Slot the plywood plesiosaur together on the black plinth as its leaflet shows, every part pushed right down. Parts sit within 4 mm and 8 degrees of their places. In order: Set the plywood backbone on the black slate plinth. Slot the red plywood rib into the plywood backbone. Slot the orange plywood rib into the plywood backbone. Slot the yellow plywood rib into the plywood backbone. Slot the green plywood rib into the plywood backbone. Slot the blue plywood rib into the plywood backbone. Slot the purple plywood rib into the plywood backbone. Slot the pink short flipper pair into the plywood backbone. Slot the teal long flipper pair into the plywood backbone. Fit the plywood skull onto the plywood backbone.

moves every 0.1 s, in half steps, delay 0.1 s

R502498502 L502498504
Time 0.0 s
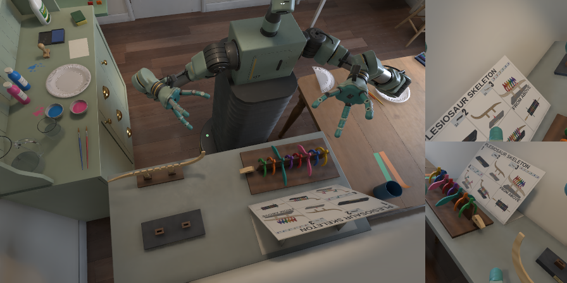C565 R490688368583507445445518418142t500418647i571541647m429541647e444745436 L602649342449507414414489551142t500582647i571459647m429459647e690682406

B500497499
B499489497
B499478494
R490500502 L488496500 B498467490
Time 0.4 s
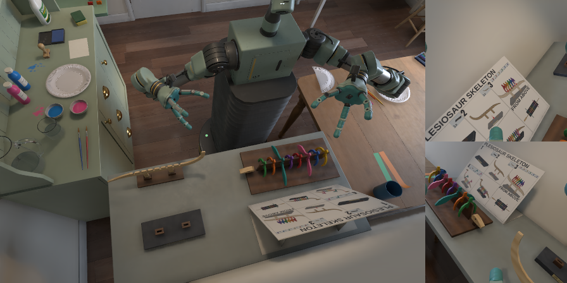C565 R487688368583508445444518419142t500418647i571541647m429541647e439745436 L599649341448507415415489551142t500582647i571459647m429459647e685682404

R484502500 B497458487
B496450485
B496444484
B496441483
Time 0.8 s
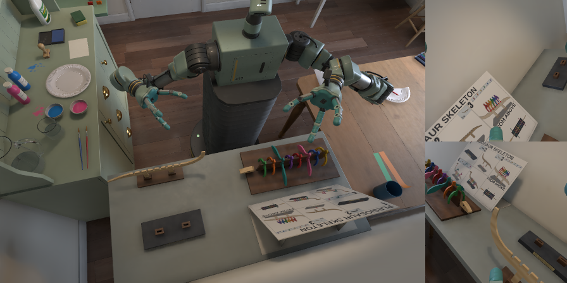C565 R464688368581507442441518421142t500418647i571541647m429541647e424745437 L575649336445507417417489555142t500582647i571459647m429459647e668681397

B496440482
B496440482
B496442483
B496447485
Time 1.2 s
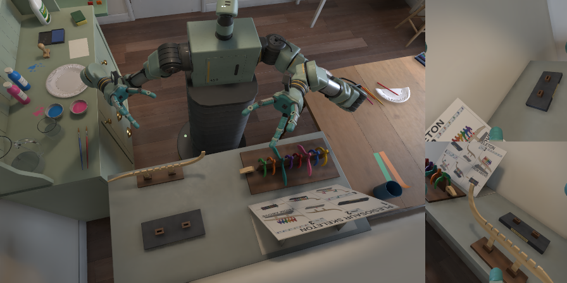C565 R430688368577507437437518425142t500418647i571541647m429541647e392745440 L539649330440507420420489559142t500582647i571459647m429459647e633682385

B497454487
B497462489
B498472491
B499483495
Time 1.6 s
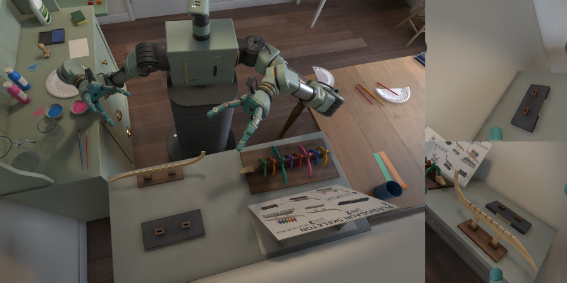C565 R412689370575507435435519427142t500418647i571541647m429541647e377745442 L519649328438507422422490562142t500582647i571459647m429459647e617682381

B500493498
hold
B500499500
B500498499
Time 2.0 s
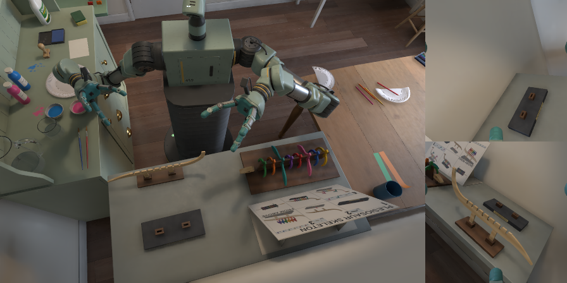C565 R410688370575507434434518427142t500418647i571541647m429541647e373745443 L516649328437507423422489562142t500582647i571459647m429459647e612682380

B500496499
B500495499
B499494499
B499494498
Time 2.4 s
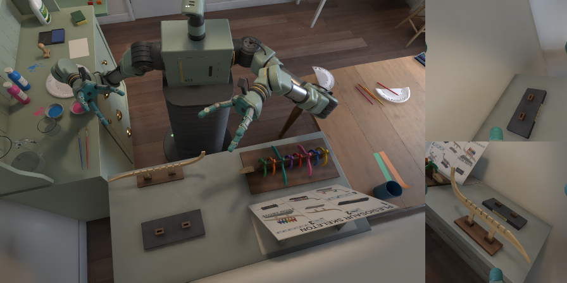C565 R406688370575507434434518427142t500418647i571541647m429541647e371745444 L513649328437507423423489563142t500582647i571459647m429459647e609681378

B500493498
B500492497
B499491497
B499491497
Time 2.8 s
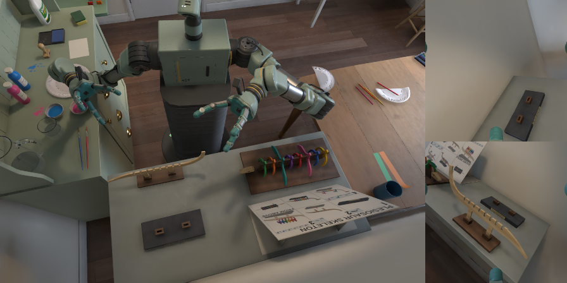C565 R404688371574507433433518428142t500418647i571541647m429541647e368745444 L510649327436507423423489563142t500582647i571459647m429459647e607682378

B499490497
B500490497
B500490497
B499489497
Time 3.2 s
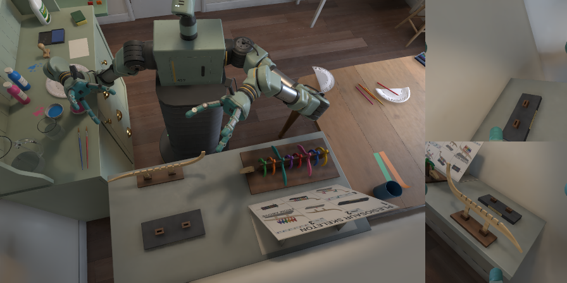C565 R398688371574507433433518428142t500418647i571541647m429541647e364745445 L504648327435507424424489564142t500582647i571459647m429459647e602682376

B499489497
B499489497
B500489497
B500490497
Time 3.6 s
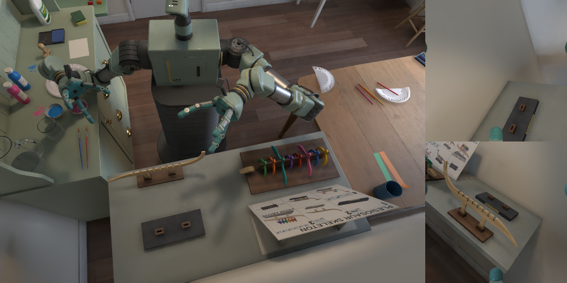C565 R392688372573507432432518429142t500418647i571541647m429541647e358745446 L498648327435507425424489565142t500582647i571459647m429459647e595682375

B499490497
B499490497
B500491497
B500492497
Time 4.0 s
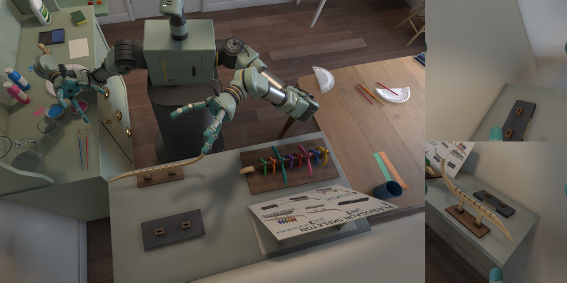C565 R387688373572507431431518430142t500418647i571541647m429541647e354745447 L492648326434507425425489565142t500582647i571459647m429459647e590682374

B499492498
B499493498
B500494498
B500494498
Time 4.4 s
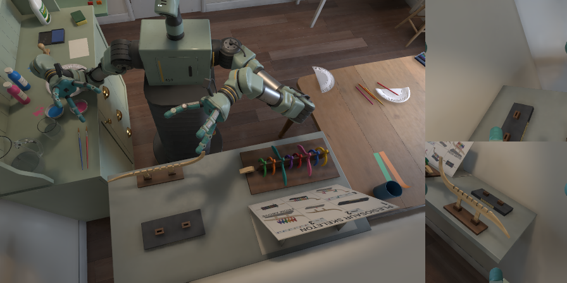C565 R384688373572507431431518430142t500418647i571541647m429541647e351745448 L488648326434507426425489566142t500582647i571459647m429459647e587682373

B500495499
B500497499
B500498500
hold
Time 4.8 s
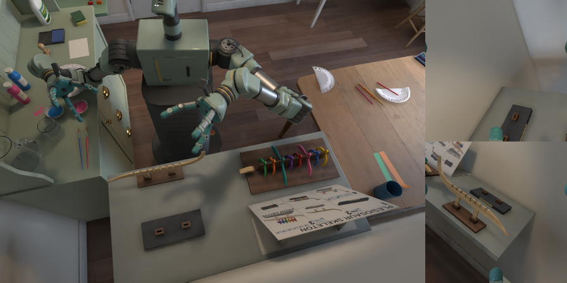C565 R382688373572507431431518430142t500418647i571541647m429541647e349745448 L486649326433507426426489566142t500582647i571459647m429459647e585682372

hold
B500499499
hold
B500498499
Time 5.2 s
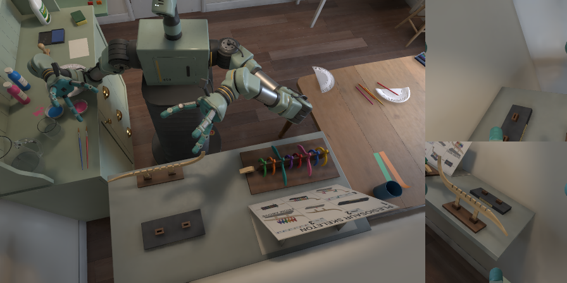C565 R382688373572507430431518430142t500418647i571541647m429541647e349745448 L486649326433507426426489566142t500582647i571459647m429459647e585682372

hold
B499498500
B499497499
B500496499
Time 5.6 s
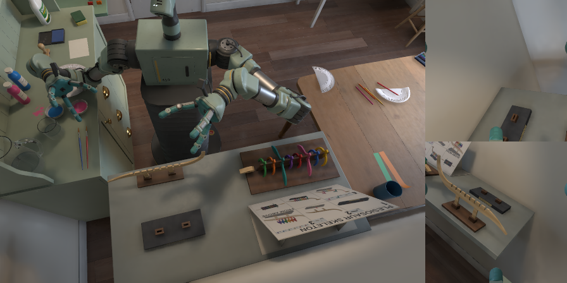C565 R381688374571507430430518431142t500418647i571541647m429541647e348745449 L485649326433507426426489566142t500582647i571459647m429459647e583682372

B500496499
B500496499
B500496499
B500495499
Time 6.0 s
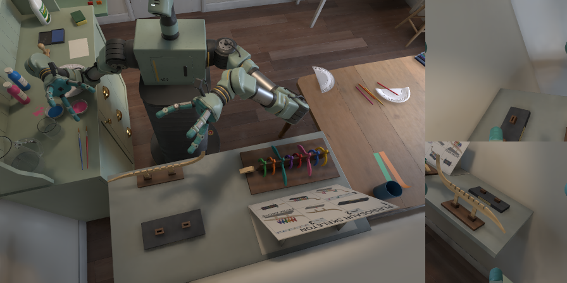C565 R378688374571507430430518431142t500418647i571541647m429541647e346745449 L483649326433507426426489566142t500582647i571459647m429459647e581682372

B499495498
B499495498
B500495498
B500494499
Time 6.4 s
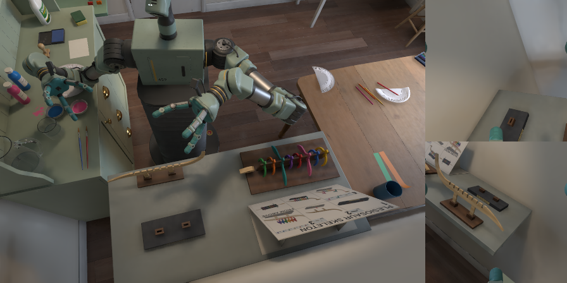C565 R376688375571507430430518431142t500418647i571541647m429541647e344745450 L480648326433507427426489567142t500582647i571459647m429459647e579682371

B500494499
B500495498
B500495498
B499495499
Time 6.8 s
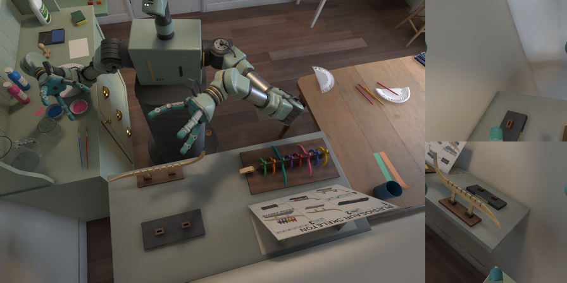C565 R373688374570507429430518431142t500418647i571541647m429541647e342745450 L477649325432507427427489567142t500582647i571459647m429459647e577682371

B499495499
B500495498
B500495498
B500496499
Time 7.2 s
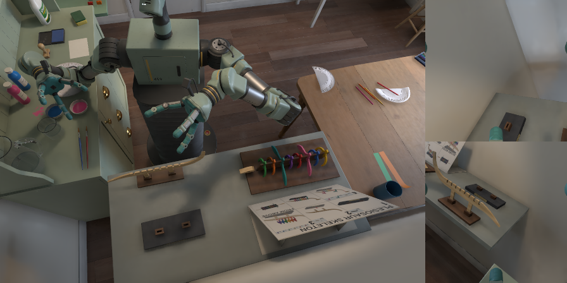C565 R371688375570507429429518432142t500418647i571541647m429541647e340745450 L475648326432507427427489567142t500582647i571459647m429459647e574682370

B500497499
B500497499
B500497499
B500497500
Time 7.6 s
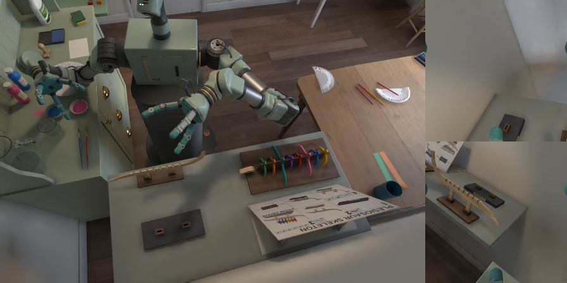C565 R369688375570507429429518432142t500418647i571541647m429541647e339745451 L473649326432507427427489568142t500582647i571459647m429459647e572682370

hold
B500499499
hold
hold
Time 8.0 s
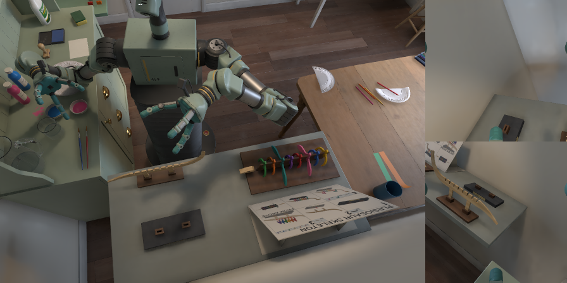C565 R368688375570507429429518432142t500418647i571541647m429541647e338745451 L472649325432507427427489568142t500582647i571459647m429459647e571682370

hold
L502500504502500500500t500492500i493504500m507504500
L500504504t500488500i489506500m511506500
L498508502506500498500t500489500i490506500m510506500
L496512502508500498500t500492500i491505500m509505500
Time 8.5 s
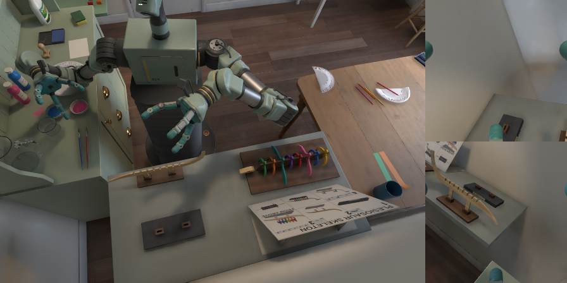C565 R368688375570507429429518432142t500418647i571541647m429541647e338745451 L472649326432508428427489568128t500572647i562464647m438464647e571682369

L494516502512500498500t500494500i490506500m510506500
L494522504514502498500t500495500i490506500m510506500
L492526504516502496500t500494500i491505500m509505500
L492528504516502496500t500493500i490506500m510506500
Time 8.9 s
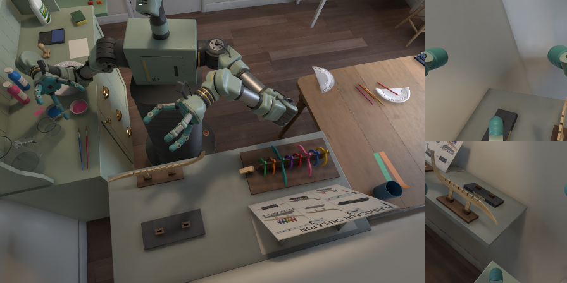C565 R368688375570507429429518432142t500418647i571541647m429541647e338745451 L470653326431514429427485567105t500564647i551471647m449471647e570681369

L492528504516502496500t500492500i490506500m510506500
L492528504516500496500t500492500i490506500m510506500
L492530504518500496500t500491500i490506500m510506500
L490528504518500496500t500491500i490506500m510506500
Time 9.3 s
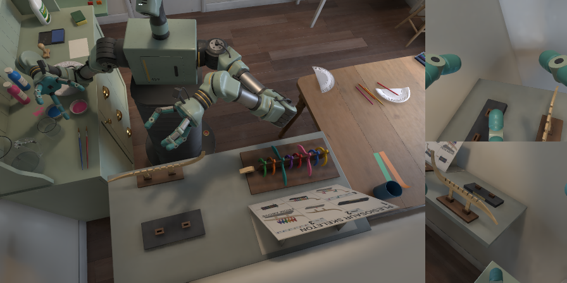C565 R369688375570507429429518432142t500418647i571541647m429541647e338745451 L469659326431524431427479566080t500554647i539478647m461478647e569681367

L492528502518502496500t500492500i489506500m511506500
L492528502516502496500t500488500i489506500m511506500
L492528502516502498500t500488500i489506500m511506500
L490528504516502498500t500487500i490506500m510506500
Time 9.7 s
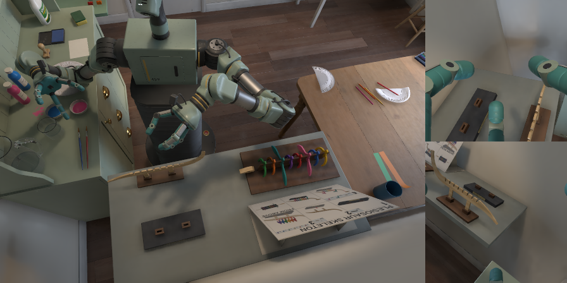C565 R368688375570507429429518432142t500418647i571541647m429541647e338745451 L467664326431532434427475564056t500544647i528484647m472484647e568681366

L492528504518500496500t500487499i495503499m505503499
L492528504518500496500t500487499i496502499m504502499
L492528502518500496500t500496499i494503498m506503498
L492528502516502496500t500490495i482510491m518510491
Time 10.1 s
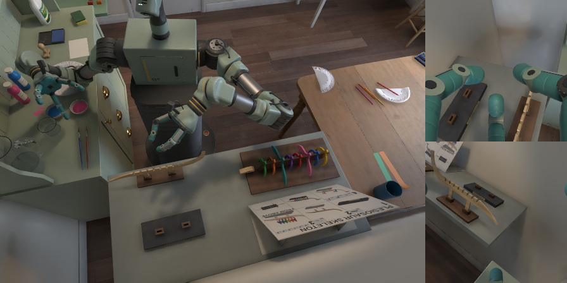C565 R368688375570507429429518432142t500418647i571541647m429541647e338745451 L465671326432541439427468561030t500525646i519489646m481489646e565681365

L492528502516502496500t500497500i499500500m500501500
L492528504516502496500t500489497i490506495m510506495
L492528504518502496500t500503503i509495505m491495505
L492528504518502496500t500499500i499501500m501500500
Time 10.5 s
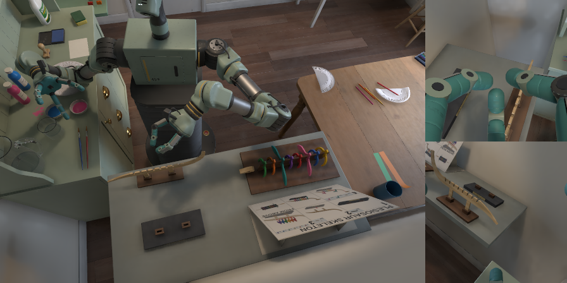C565 R368688375570507429429518432142t500418647i571541647m429541647e338745451 L463676326432548444427464558013t500519644i510494643m489494643e564682364

L492528502516500496500t500504503i509495504m492495504
L492528502516500498500t500501501
L490528502516500498500m495497502
L492528502518502496500
